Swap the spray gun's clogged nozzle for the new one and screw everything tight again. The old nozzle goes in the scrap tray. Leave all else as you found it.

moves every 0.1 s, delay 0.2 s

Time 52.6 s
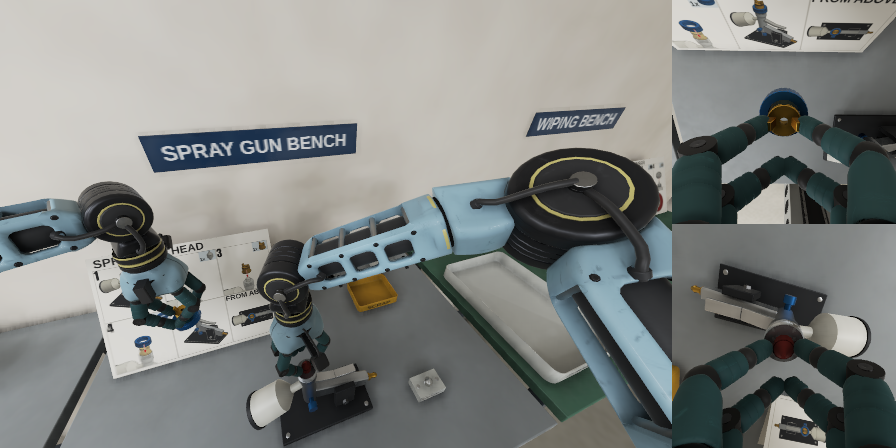C533 R483613308500600500422500437014t519485630i519514631m481506631r481494631e553529298 L427594317500600500595500532018t519517630i519482630m481496625r481505625e381536255

R499499487500425500500t500529482i500458468m500460465r500540465e503511505
R501499487500425500500t499531480i500456463m500458460r500542460e504510504 Le500503502
R504499487500424500500e506509504
R506499488500424500500t499530481
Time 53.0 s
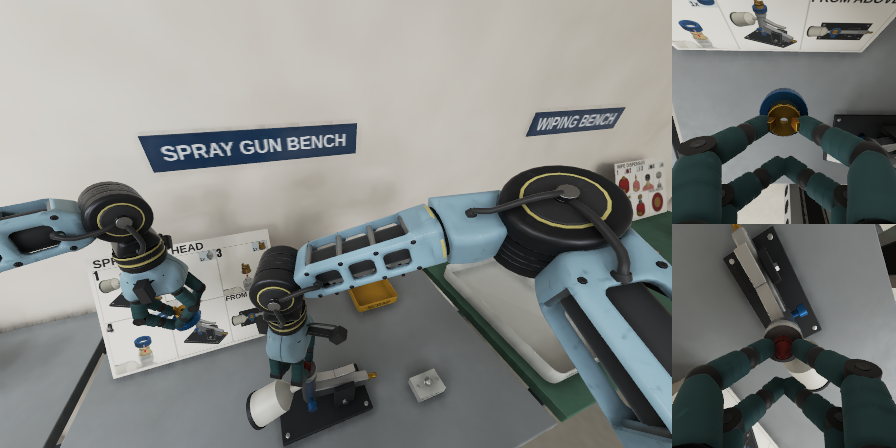C533 R481613305500600500483500401011t519486630i519513631m481505631r481495630e553534300 L427594317500600500595500532018t519517630i519482630m481496625r481505625e381536255

R508499489500424500500
R509499490500425500500i500456464
R511499493500425500500
R512499495500425500500
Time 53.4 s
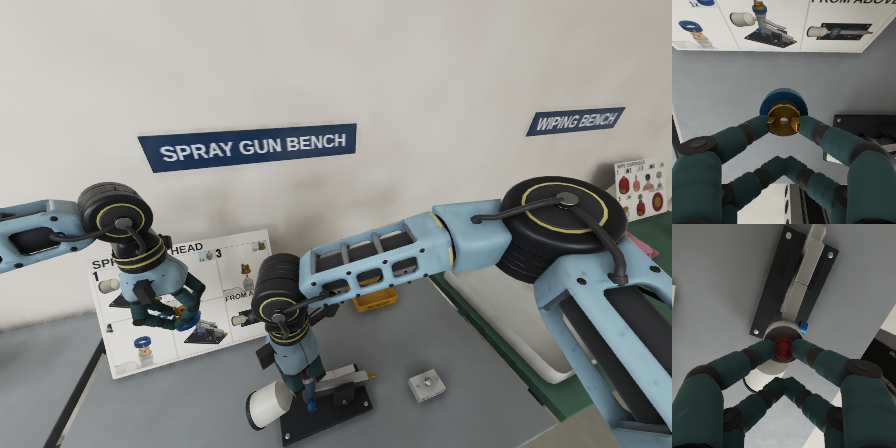C533 R482613301500600500572500431010t519486630i519513631m481505630r481496630e556537301 L426594317500600500595500532018t519517630i519482630m481496625r481505625e381537255

R512499497500425500500
R512499499500425499500
R512499502500425499500e512508501
R511499504500424500500e511508501
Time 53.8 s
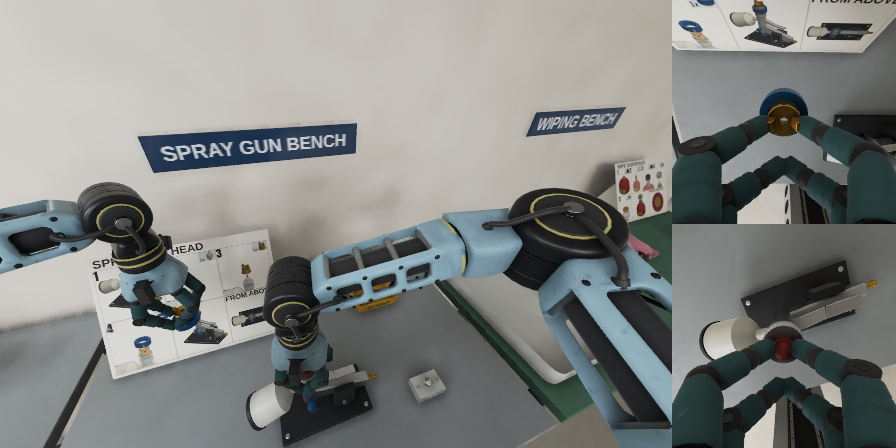C533 R486613300500600500600500510010t519487629i519513631m481505630r481496630e561541302 L427594317500600500595500532018t519517630i519482630m481496625r481505625e381537255

R510499506500424500500e510509501
R508499508500424500500e508508501 Li500546463
R505499509500425500500
R503499509500425499500
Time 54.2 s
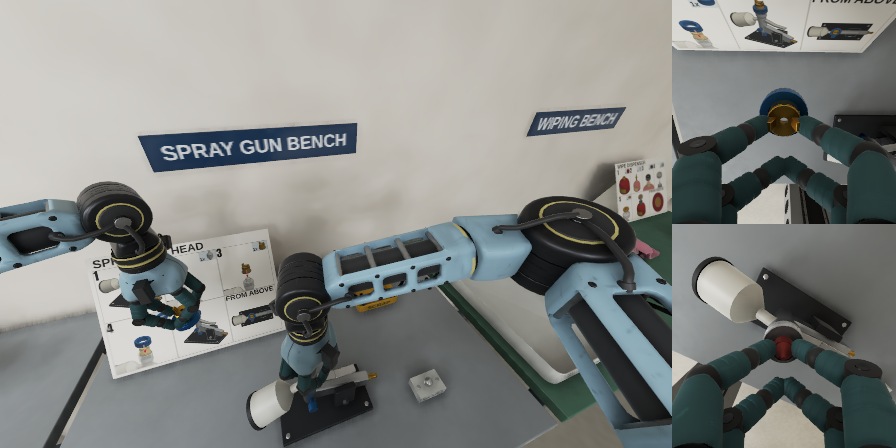C533 R489613302500600500557500582010t519487629i519513631m481505630r481496630e565544302 L427594317500600500595500532018t519517630i519482630m481496625r481505625e381537255

R501499510500425499500
R498499509500424499500
R496499508500424500500
R495499507500429500500
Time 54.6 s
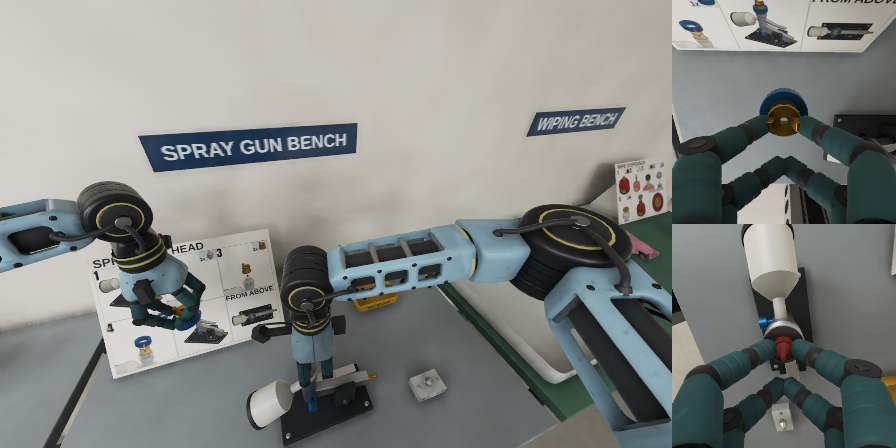C533 R490613305500600500475500597010t519487629i519513631m481505630r481496630e566546303 L427594317500600500595500532018t519517630i519482630m481496625r481505625e381537255

R496499505500449500500 L502499499
R499499502500472500500
hold
Rt499529483i501456463
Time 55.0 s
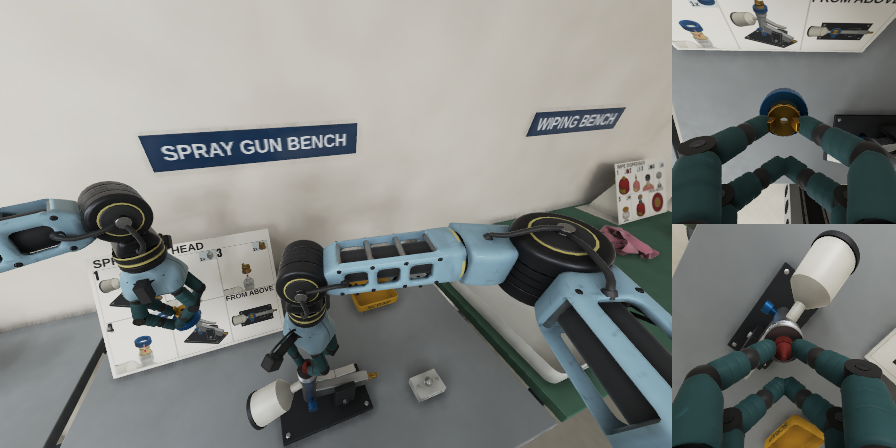C533 R488613308500600500413500549010t519487629i519513631m481505630r481496630e564549304 L427594317500600500595500532018t519517630i519482630m481496625r481505625e381537256

R502499500
hold
R502500499500500500500
hold
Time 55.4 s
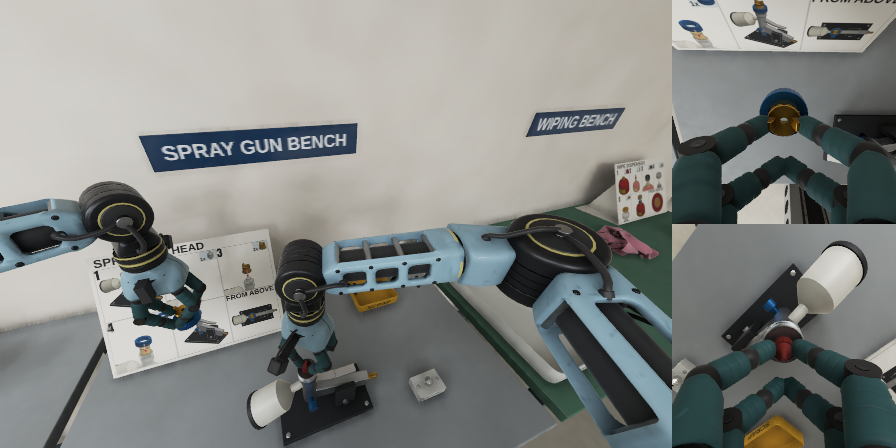C533 R487613308500600500409500541010t519487629i519513631m481505630r481496630e564550304 L427594317500600500595500532018t519517630i519482630m481496625r481505625e381537256

hold
hold
R502500499500500500500
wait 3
R502499500500503500500t500521489i501465477m500467475r500533475
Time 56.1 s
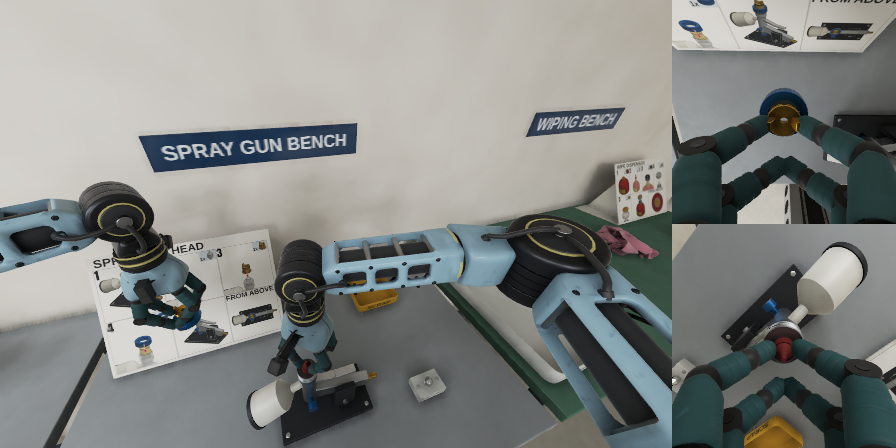C533 R487613308499600500408499540010t518487629i519513631m481505630r481496630e564550304 L427594317500600500595500532018t519517630i519482630m481496625r481505625e381537256

R503499500500506499500t500507498i500488496m500489495r500511495
R504499499500515499500t500499500i500501500m500501500r500499500
R506499498500526500500t500497500i500503500m500503500r500497500
R507499496500544500500t500495500i500505500m500506500r500494500
R508499493500559500500t500492501i500505500m500512500r500488500
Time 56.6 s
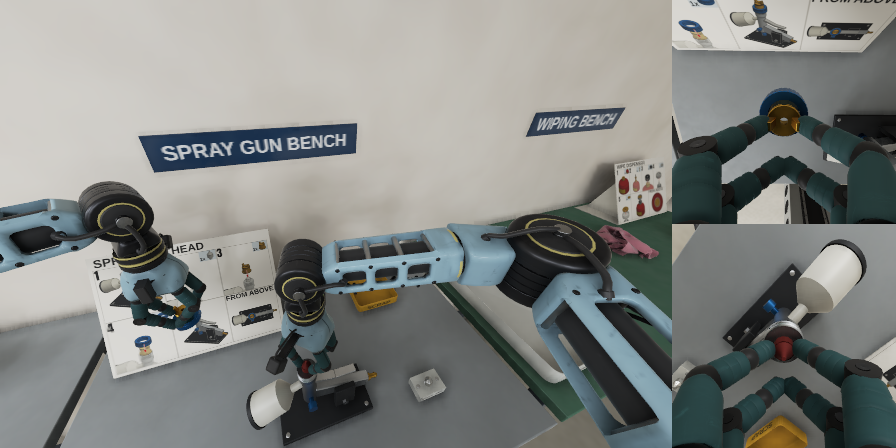C533 R487613308500600500411500545013t518485630i519515631m481506631r481494631e564550304 L427594317500600500595500532018t519517630i519482630m481496625r481505625e381537256

R508499489500569500500t500495501m500511500r500489500
R506500488500573500500t500500501i500501500m500508500r500492500
R504500487500574500500e501490498
R501500487500575500500m500502500r500498500
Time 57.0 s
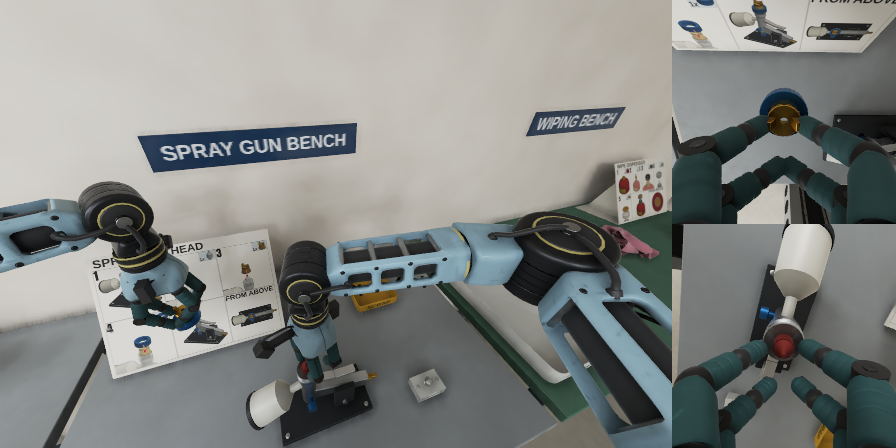C533 R489613307500600500442500581024t518479630i519520631m481514631r481486631e565548303 L427594317500600500595500532018t519517630i519482630m481496625r481505625e381537255

R498499487500575500500
R496499488500575500500 Lt500470484i500546462
R494499490500575500500
R492499491501575501500
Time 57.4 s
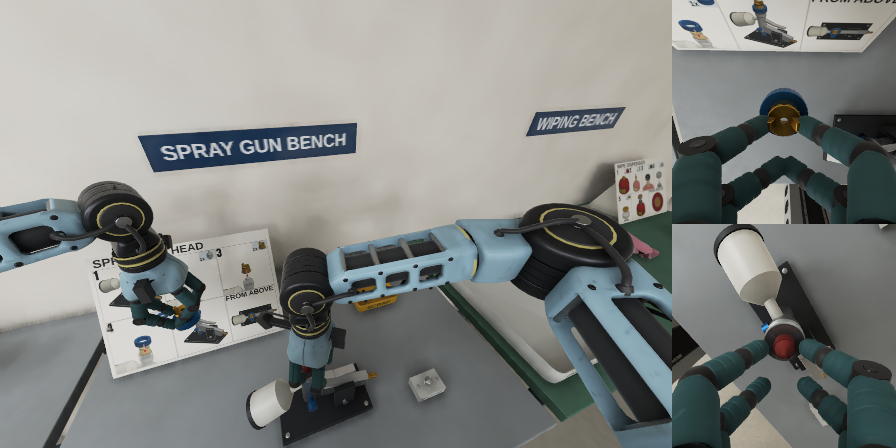C533 R490613303500600500533500594024t518480631i519520631m481520631r481480631e565545303 L427594317500600500595500532018t519517630i519482630m481496625r481505625e381537256

R491499493501575501500
R490500495500575501500e487489498
R490500498500575500500e486490498
R490500501500575500500e486490498
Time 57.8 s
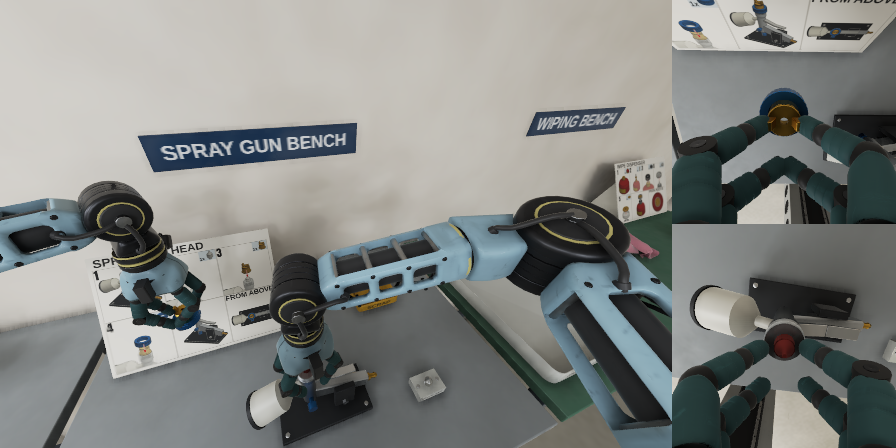C533 R487612300500600500593500536023t518480631i519520631m481520631r481480631e562543303 L427594317500600500595500532018t519517630i519483630m481496625r481505625e381537256

R490499504500574500500e487492498
R491499506500574501500e488491497
R493499507500574501500
R495499509500575501500
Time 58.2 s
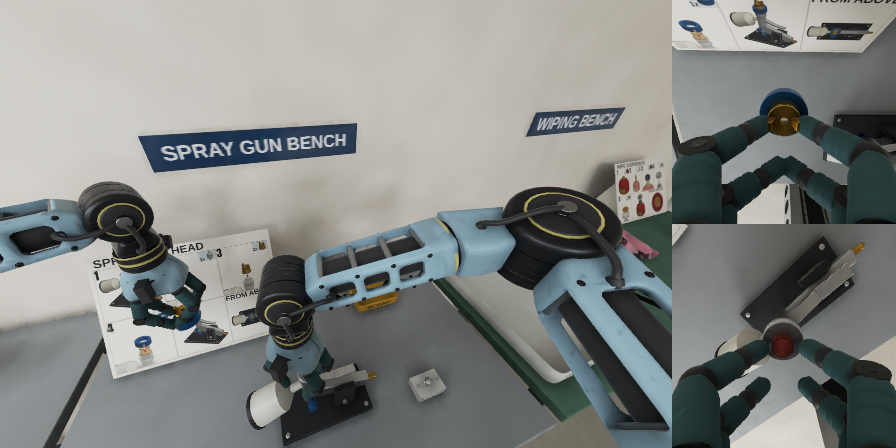C533 R483613300500600500588500453023t518480631i519520631m481520631r481480631e558540302 L427594317500600500595500532018t519517630i519483630m481496625r481505625e381537256

R498499510500575500500
R500499511500575500500
R502500510500575500500
R504499510501571500500
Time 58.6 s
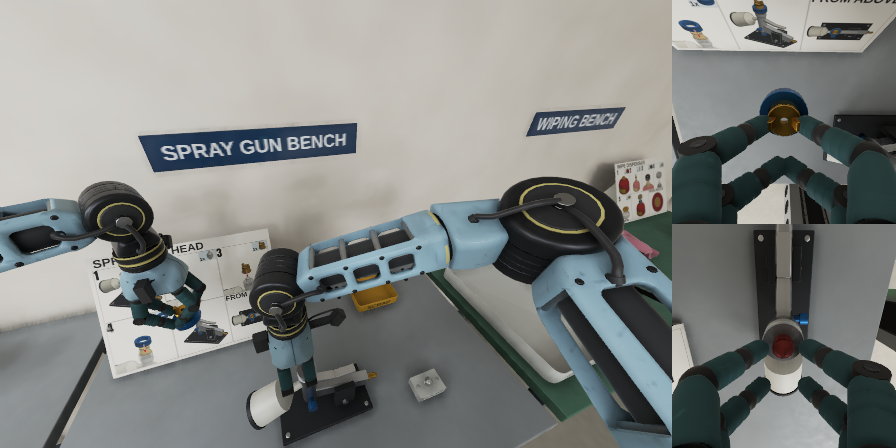C533 R481613303500600500533500405023t518480631i519520631m481520631r481480631e555536301 L427594317500600500595500532018t519517630i519483630m481496625r481505625e381537256

R504500506501551500500
R503499503
hold
R501499499500502500500
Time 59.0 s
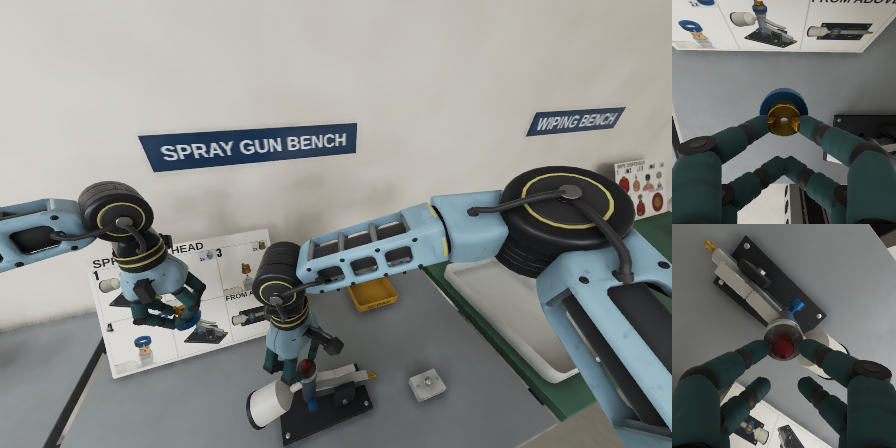C533 R481613307500600500452500413023t518480631i519520631m481520631r481480631e554533299 L427594317500600500595500532018t519517630i519483630m481496625r481505625e381537256

hold
hold
Rt500505500i500494500m500495500r500505500
hold
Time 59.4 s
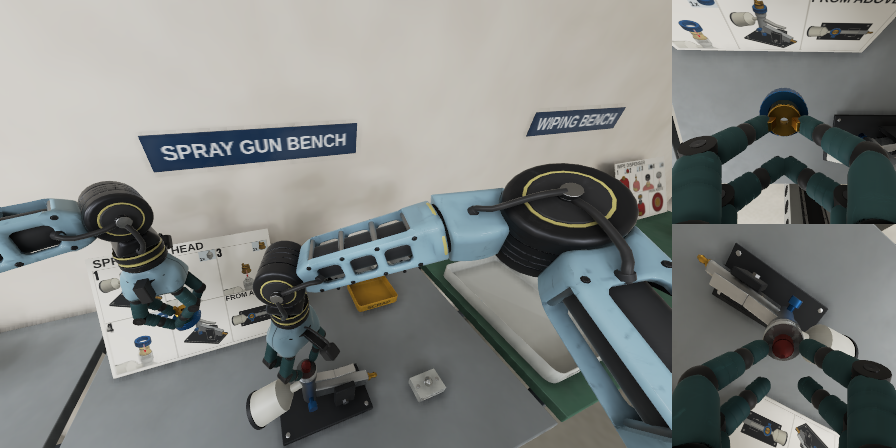C533 R482613307500600500439500421023t518480631i519520631m481520631r481480631e554533299 L427594317500600500595500532018t519517630i519483630m481496625r481505625e381537256

Rt500505500i500494500m500495500r500505500
Rt501500500i500494500m500495500r500505500
Ri500499499m500495500r500505500
Rm500495500r500505500
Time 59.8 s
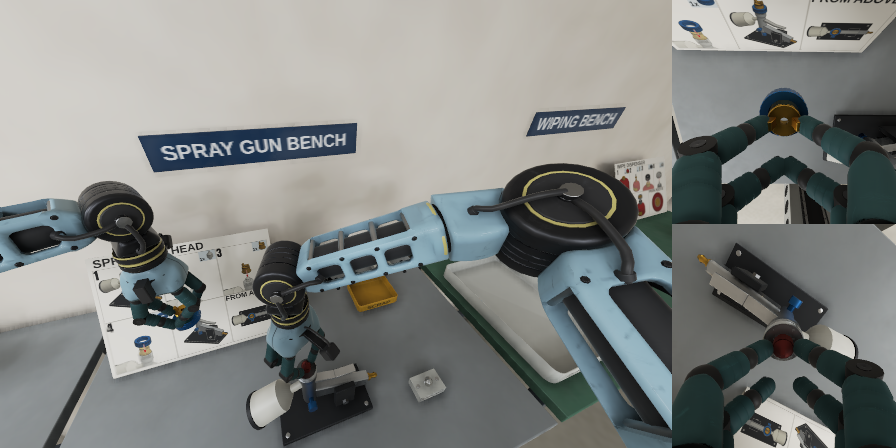C533 R482613307500600500439500421015t518484631i519515632m481516631r481484631e554533299 L427594317500600500595500532018t519517630i519483630m481496625r481505625e381537256

Rm500495500r500505500
Rm500495500r500505500
Rm500495500r500505500
Rt500502499m500499499r500501499
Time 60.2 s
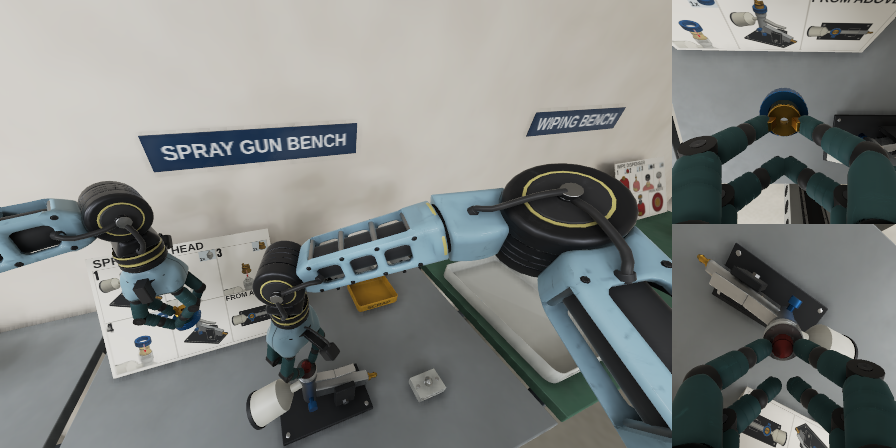C533 R482613307500600500439500421016t519483631i519515631m481510631r481490631e554533299 L427594317500600500595500532018t519517630i519483630m481496625r481505625e381537256

R501499499500496500500t500515494i500480491m500482490r500518490
R501499498500490501500t499526486i500463477m500466475r500534475
R500499496500479501500t499532479i500455463m500459462r500541462
R499499494500467500500t500531481i500456464m500460463
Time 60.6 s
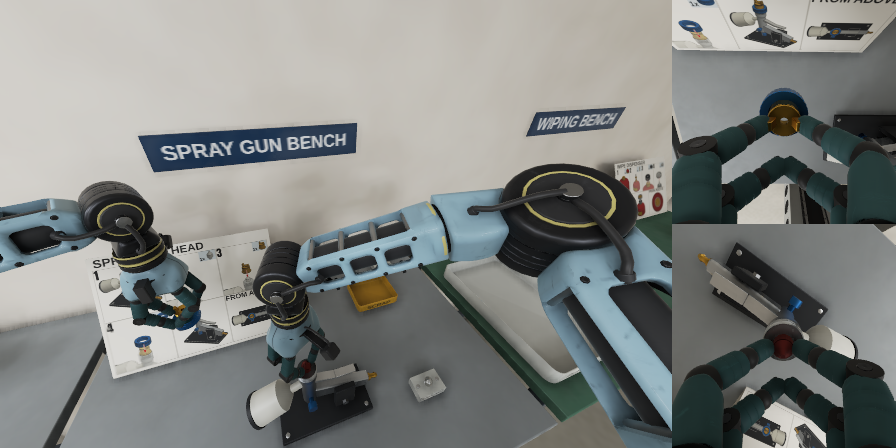C533 R482613307500600500441500420012t519485630i519514631m481505630r481495630e554533299 L427594317500600500595500532018t519517630i519483630m481496625r481505625e381537256

R499499491500453500500
R499499489500441499500r500539463
R501499488500433500500 Li501546461
R503499487500429500500
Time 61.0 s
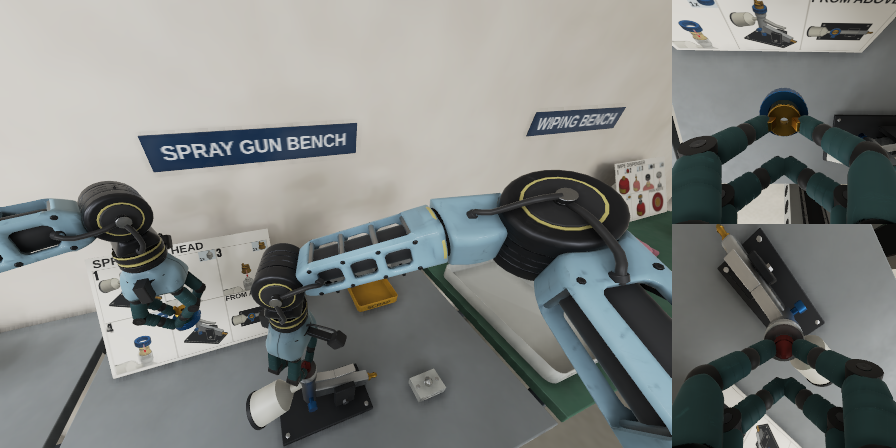C533 R481613305500600500476500403010t519487630i519513630m481505630r481496630e554535300 L427594317500600500595500532018t519517630i519483630m481496625r481505625e381537255

R506499488500428500500e506507503
R508499488500427500500
R510499490500427500500
R511499492500427500500
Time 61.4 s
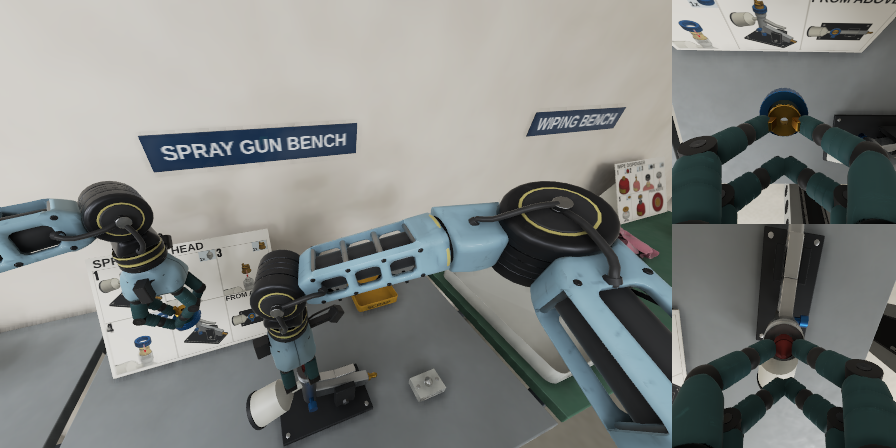C533 R482613302500600500554500416010t519487630i519513630m481505630r481496629e556538301 L427594317500600500595500532018t519517630i519483630m481496625r481505625e381537255

R512499494500427500500
R513499497501427500500
R513499499501427500500
R513499502500427500500
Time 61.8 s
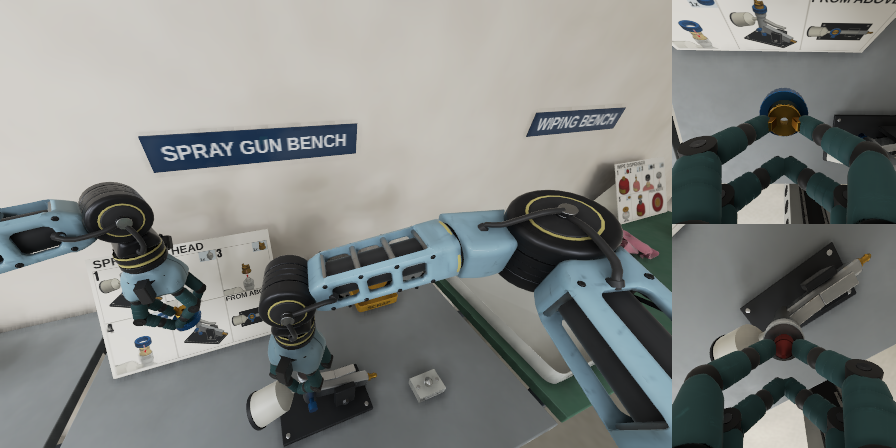C533 R484613300500600500597500474010t519487630i519513630m481505630r481496629e559541302 L427594317500600500595500532018t519517630i519483630m481496625r481505625e381537255

R511499504500427500500
R510499506500427500500e510505500
R508499508500427500500t499529482i500456463e508505500
R506499509500427500500
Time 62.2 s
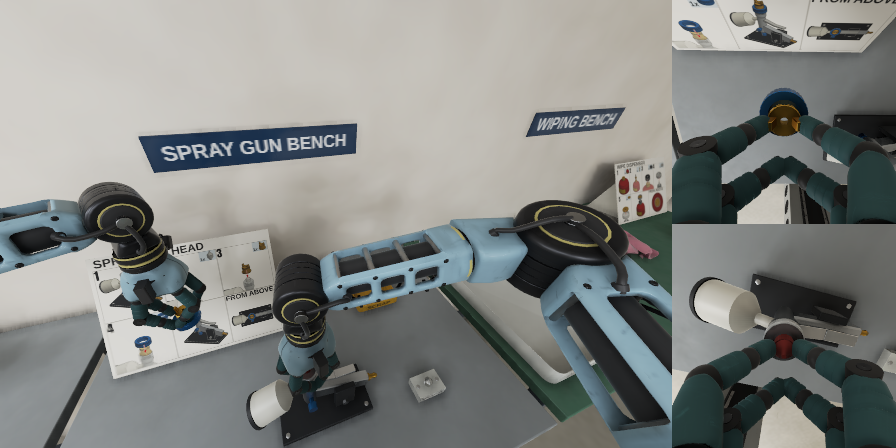C533 R488613300500600500584500554010t519487630i519513630m481505630r481496629e564545303 L427594317500600500595500532018t519517630i519483630m481496625r481505625e381537256

R504499510500427500500
R502499510501427500500
R500499510501427500500
R497499509500427500500
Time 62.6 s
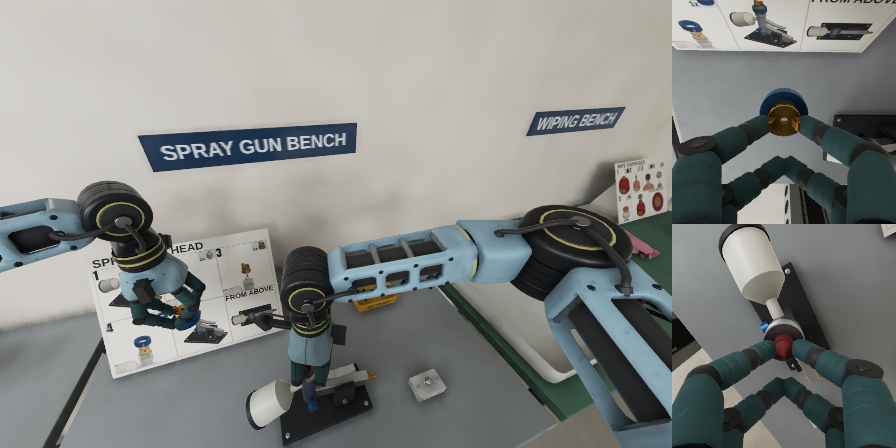C533 R490612304500600500505501600010t518487630i519513630m481505630r481496629e566546303 L427594317500600500595500532018t519517630i519483630m481496625r481505625e381537255

R495499508500427500500
R493499507500427500500
R493499504500439500500e492501501
R496499502501462500500e493501501
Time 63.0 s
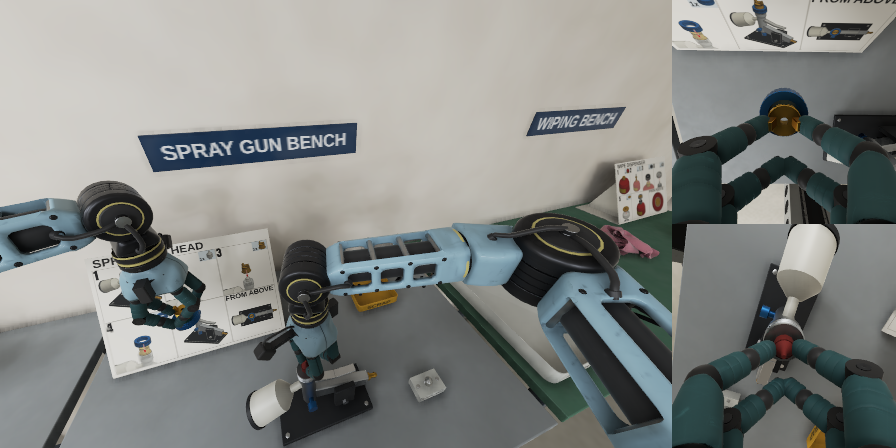C533 R489612308500600500429500571010t518487630i519513630m481505630r481496629e565549303 L427594317500600500595500532018t519517630i519483630m481496625r481505625e381537255

R499499500501483500500e497498500
hold
R501499499500499500500
hold
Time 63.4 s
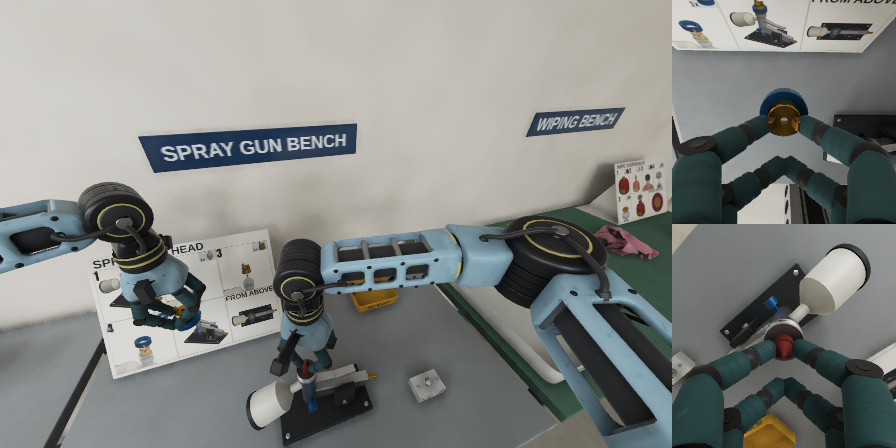C533 R487613309500600500406500534010t518487630i519513630m481505630r481496629e563550304 L427594317500600500595500532018t519517630i519483630m481496625r481505625e381537256

hold
R502499499500502500500t500523488i499463474m500467474r500532474
R502499499500505500500t500508497i500486494m500487494r500513494
R503499498500513500500t500499500i500501500m500501500r500499500
R505499497500525500500t500497500i500503500m500503500r500497500
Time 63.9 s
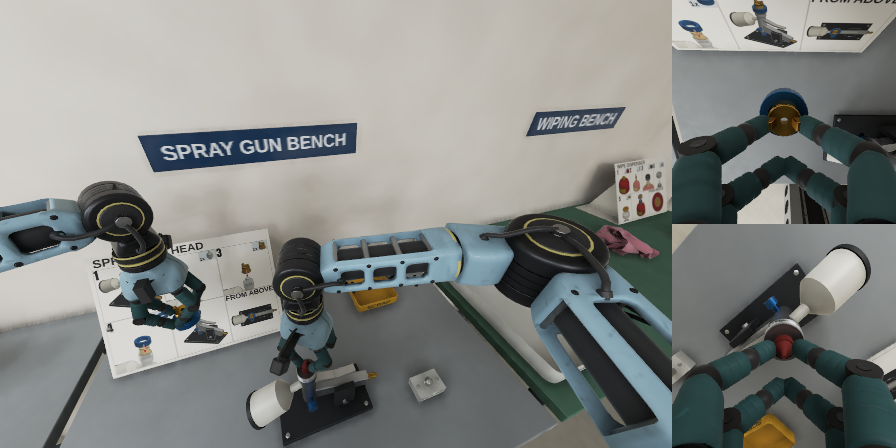C533 R487612309500600500406500535011t518487630i519514630m481505630r481495630e563550304 L427594317500600500595500532018t519517630i519483630m481496625r481505625e381537256

R507499495500543500500t500496500i500505500m500505500r500495500
R508499492500558501500t500493500i500506500m500511500r500489500
R508500490500569501500t500495501i500504500m500511501r500489501
R507500488500573501500t500499501i500501500
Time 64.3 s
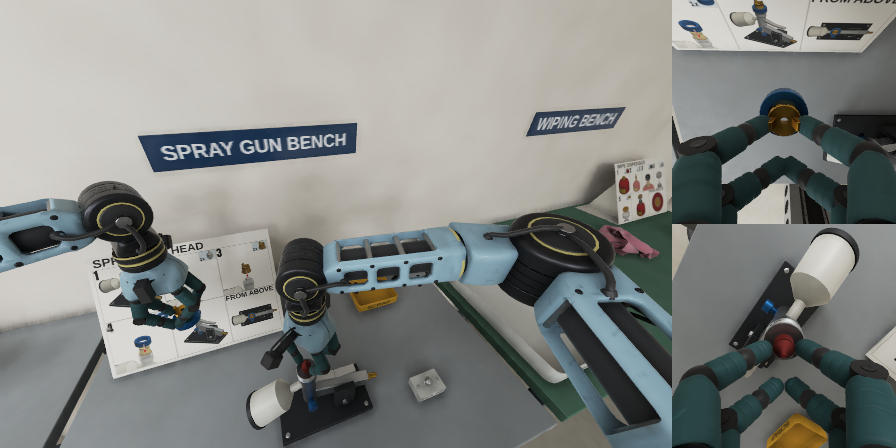C533 R488612308500600500422500563019t518482630i519518631m481509630r481491630e564549304 L427594317500600500595500532018t519517630i519483630m481496625r481505625e381537256

R505500487500574500500r500495500e502493499
R502500487500575500500m500502500e499491499
R499500487500575500500e496491499
R497500488500575500500m500501500r500499500e494492499
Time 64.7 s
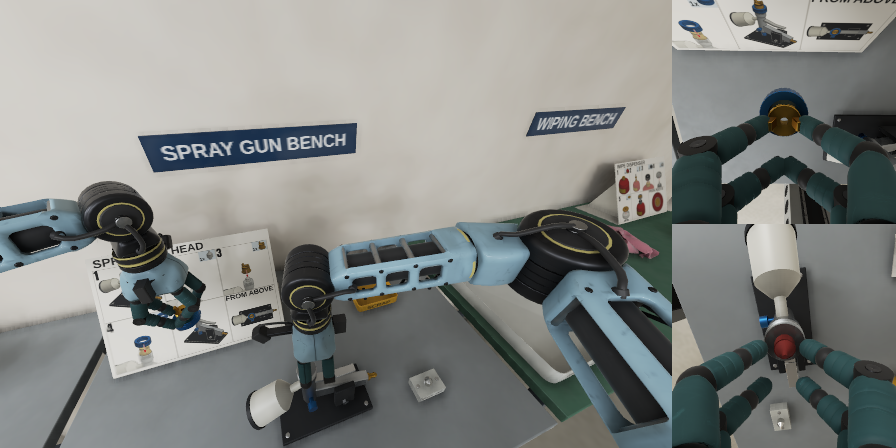C533 R490613305500600500493500600024t518480631i519520631m481519631r481481631e566548303 L427594317500600500595500532018t519517630i519483630m481496625r481505625e381537256

R495499489500575500500e492492499
R493499491500575501500e491492499
R491499493500575501500e489492499
R490499495500574501500e487490498
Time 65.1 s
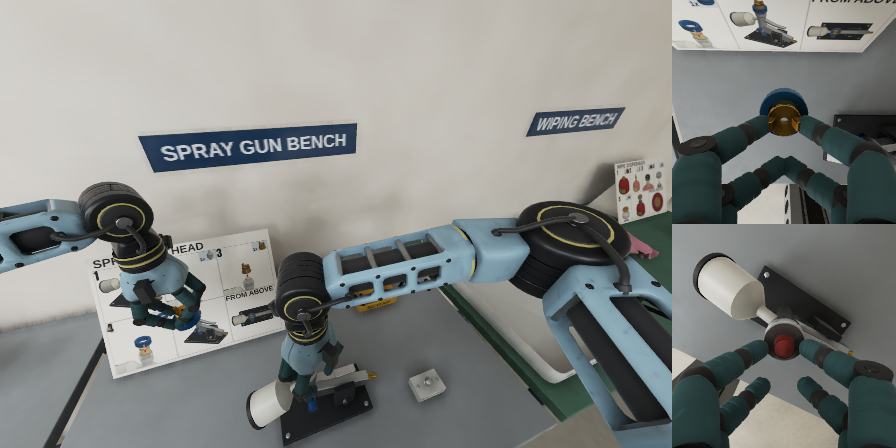C533 R489613301500600500572500570024t518480631i519520631m481520631r481480631e564545303 L427594317500600500595500532018t519517630i519483630m481496625r481505625e381537256

R490500497500575500500
R490500499500575500500
R490499503500575500500
R491499504500574501500
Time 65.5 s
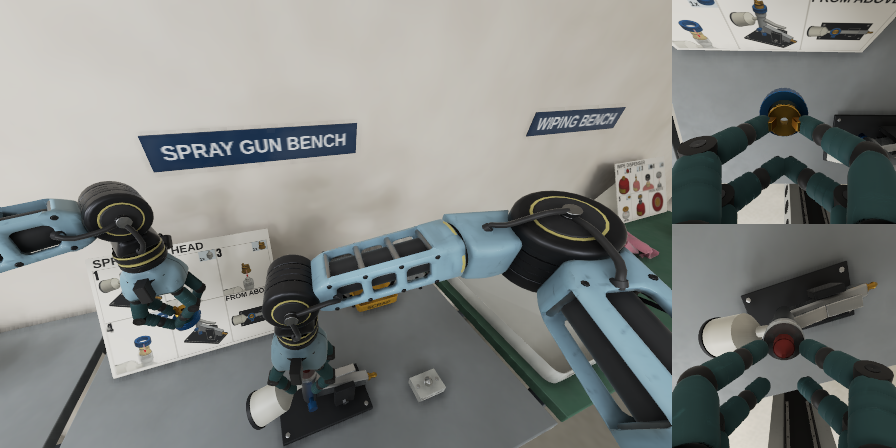C533 R485613300500600500600500492024t518480631i519520631m481520631r481480631e560541302 L427594317500600500595500532018t519517630i519483630m481496625r481505625e381537256

R492499507500574501500
R494500508500575501500
R496499510500575500500 Lt499470485i501546460
R499499511500575500500e493488496
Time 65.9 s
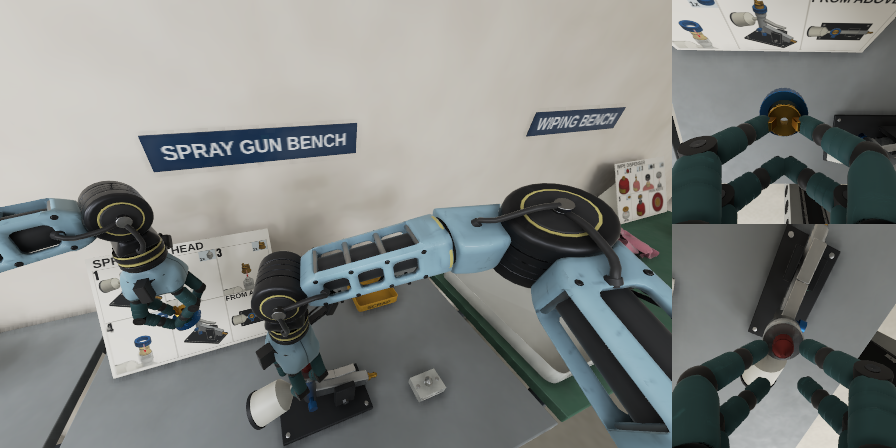C533 R482612301500600500567500426024t518480631i519520631m481520631r481480631e557539302 L427594317500600500595500532018t519517630i519483630m481496625r481505625e381537256

R502499510500574500500 Li501546461
R504500510501571500500 Lt501468483i501545462
R504499507501551500500
R503499503500528500500
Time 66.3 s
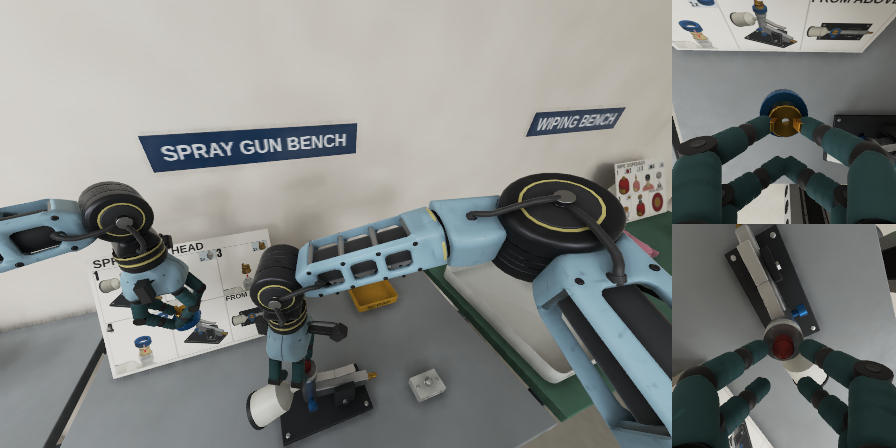C533 R481613305500600500477500403024t518480631i519520631m481520631r481480631e554536300 L427594317500600500595500532018t518518631i519484630m481496625r481505625e381537256

hold
R501500499
hold
hold
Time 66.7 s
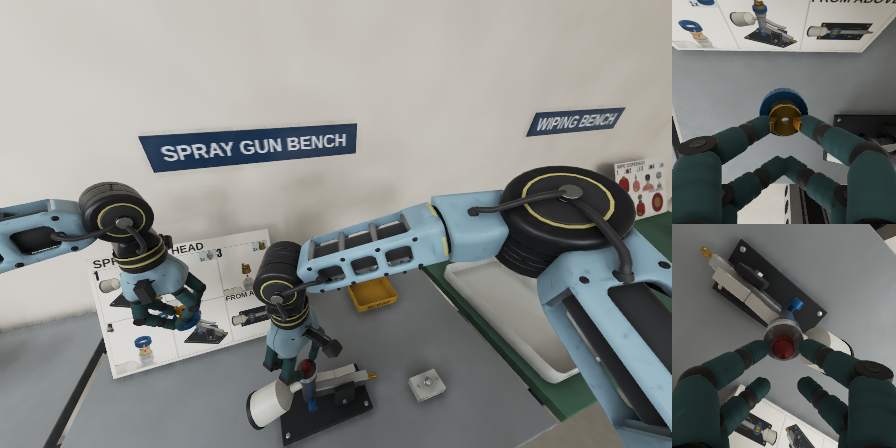C533 R482613307500600500445500416024t518480631i519520631m481520631r481480631e554533300 L427594317500600500595500532018t519518631i519484630m481496625r481505625e381537256

Rt500505500i500496500m500495500r500504500
hold
Rt500505500i500496500m500495500
Rt501500500i500496500m500495500r500504500 Lt499468483i501544463
Ri500496500m500495500r500504500
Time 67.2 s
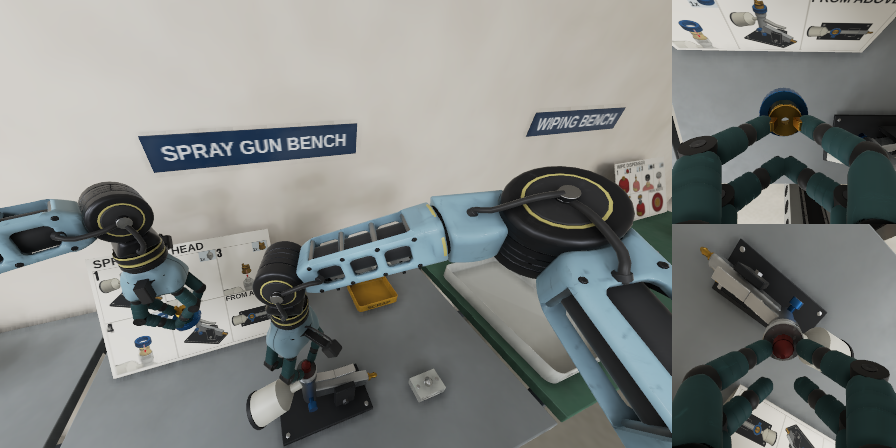C533 R481613307500600500446500416017t518484631i519517631m481516631r481483631e554534300 L427594317500600500595500532018t519518631i519484630m481496625r481505625e381537256

Ri500501500m500495500
Ri500501500m500495500r500504501
Rm500495500r500504501
Rm500495500r500504500
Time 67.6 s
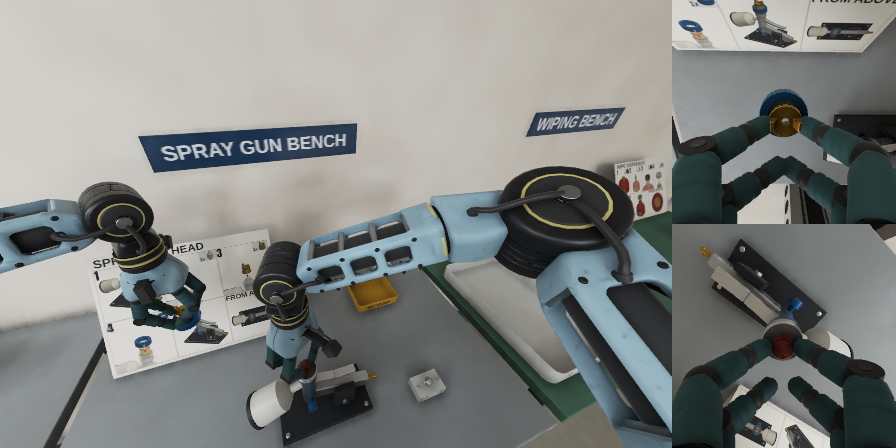C533 R481613307500600500446500416016t519483631i519515631m481511631r481486631e554534300 L427594317500600500595500532018t518518631i519484630m481496625r481505625e381537256

Rm500496500r500506500
R501499498501497500500r500506500
R500499497501490500500t500501500i500499500r500501500
R500499496500479500500t499514494i500479491m500480488r500519489
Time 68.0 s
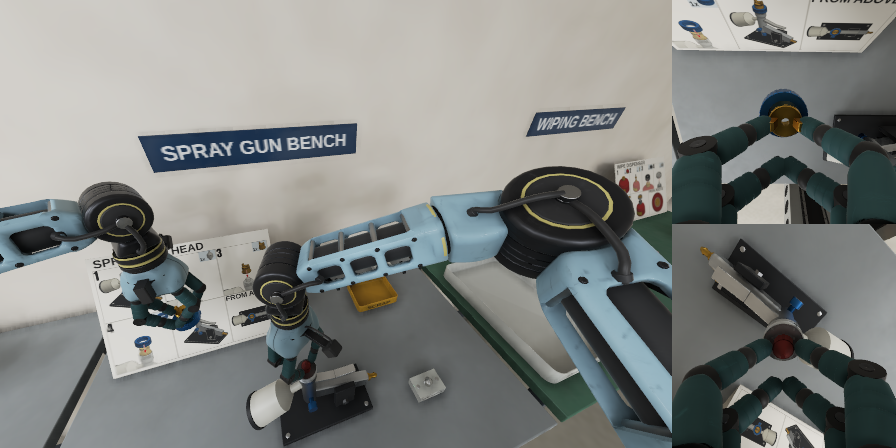C533 R481613307500600500446500416017t519483631i519516631m481506631r481492631e554534300 L427594317500600500595500532018t518518631i519484630m481496625r481505625e381537256

R499500494500466500500t499526486i500463477m500464472r500535473
R499500492500453500500t500533479i500456464m500457459r500543460
R500499489500442500500t500531481r500541461
R502499488500434500500
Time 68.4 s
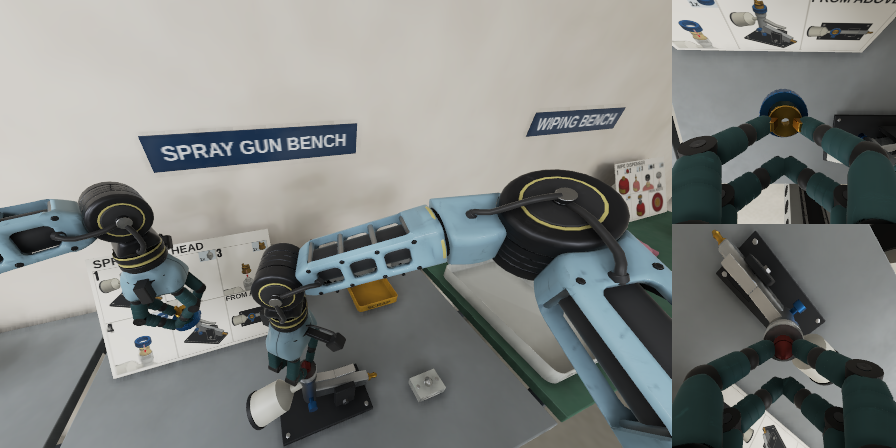C533 R481613306500600500469500405011t518486630i519513630m481504630r481494630e554535300 L427594317500600500595500532018t518518631i519484630m481496625r481505625e381537256

R504499488500430500500i500457465m500459460
R506499488500429500500
R508499489500428500500 Lt501467482
R509499491500428500500
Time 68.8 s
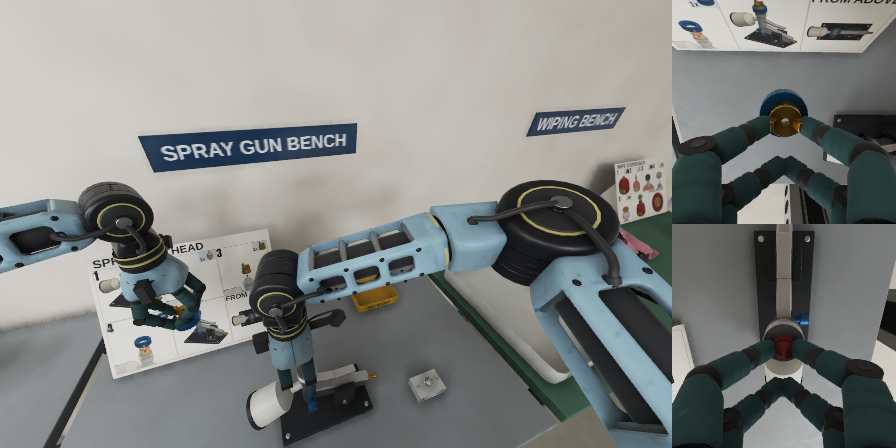C533 R481613302500600500542500409010t519486630i519513630m481503630r481494630e555538301 L427594317500600500595500532018t518518631i519484630m481496625r481505625e381537255

R511499493500428500500
R512499495500428500500e510505501
R512499497500428500500e512505501
R512499499500428500500
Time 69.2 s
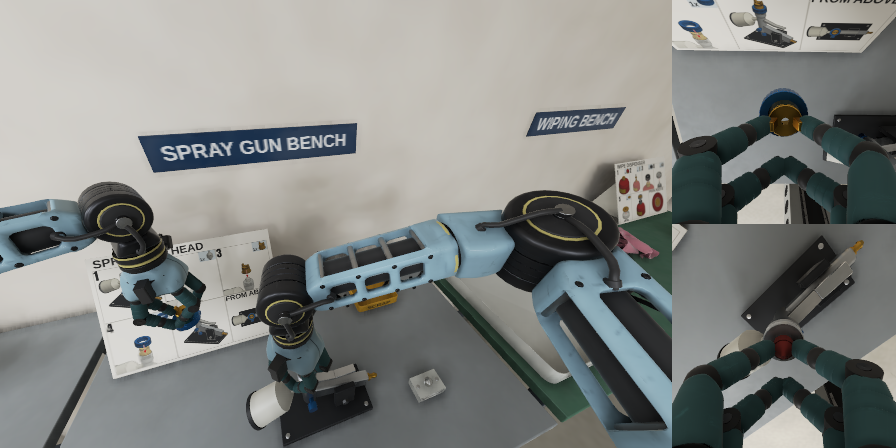C533 R484613300500600500592500460010t519486630i519513630m481503630r481494630e558541302 L427594317500600500595500532018t519518631i519484630m481496625r481505625e381537255

R512499502500428500500
R511499504500429500500
R510499506500429500500
R508499507501428500500
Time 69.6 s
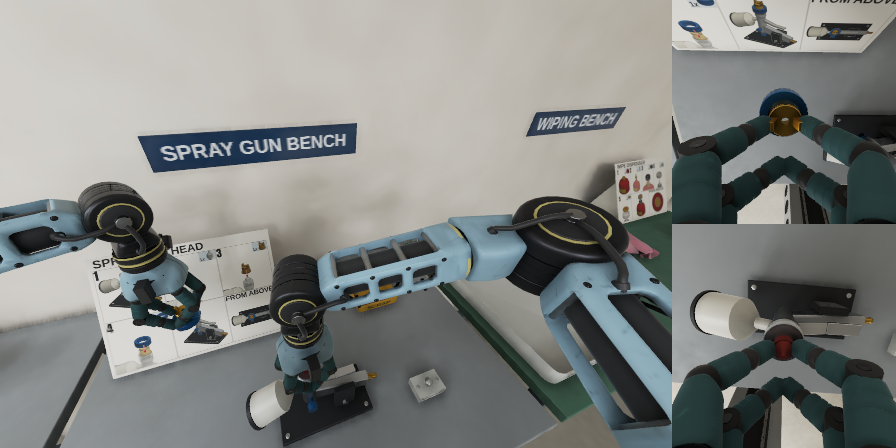C533 R488613300500600500587500549010t519486630i519513630m481503630r481494630e562543302 L427594317500600500595500532018t519518631i519484630m481496625r481505625e381537255

R506499509501428500500
R504499509500428500500
R501499510500428500500
R499499510500428500500e498505501
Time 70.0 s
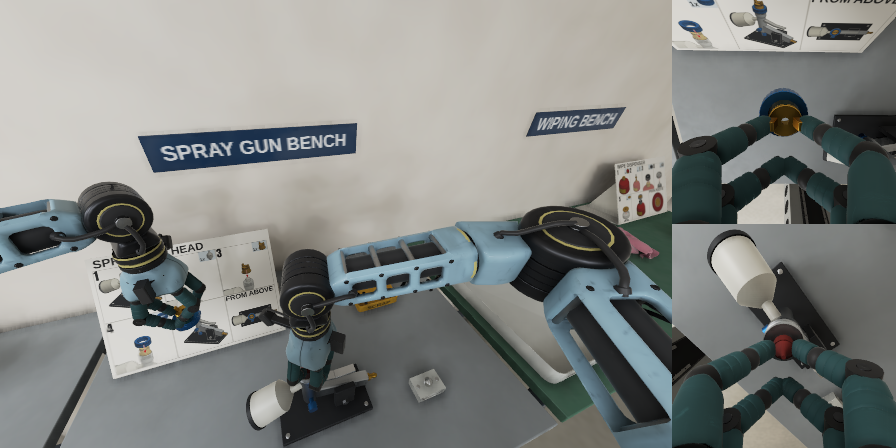C533 R490613303500600500523500597010t519486630i519513630m481503630r481494630e566547303 L427594317500600500595500532018t519518631i519484630m481496625r481505625e381537255

R497499509501428500500
R495499508501428500500
R493499506500428500500 Li500544464
R494499504500440500500
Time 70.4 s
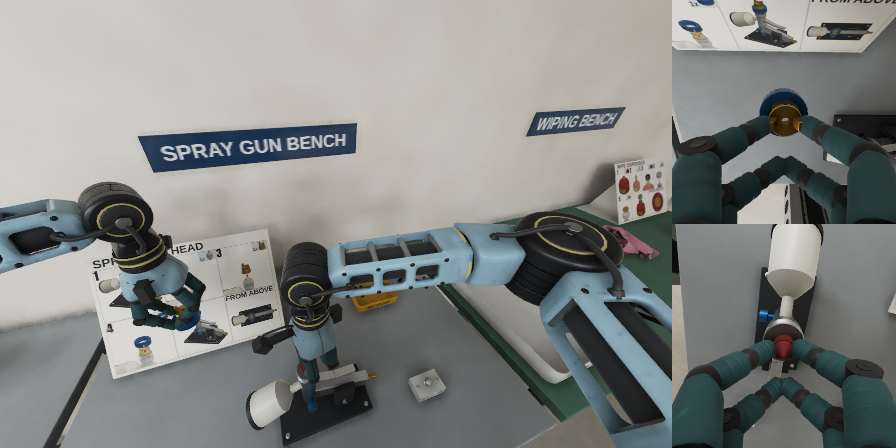C533 R489613307500600500444500583010t518487630i519513630m481503630r481494630e566549303 L427594317500600500595500532018t519518631i519484630m481496625r481505625e381537255

R496499502500462500500i499456464
hold
hold
hold
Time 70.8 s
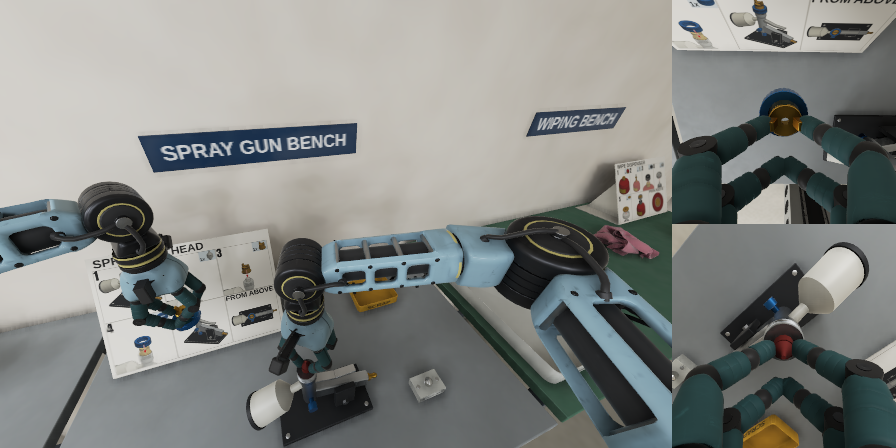C533 R487613309500600500406500535010t518486630i519513630m481503630r481494630e564551304 L427594317500600500595500532018t519518631i519484630m481496625r481505625e381537255

hold
R502499499500502500500t500523488i499464476m500466473r500534474
R502499498500505500500t500508497i500486494m500487493r500513493
R503499498500513500500t500499500i500501500m500501500r500499500
R505499497500525500500t500497500i500503500m500503500r500497500
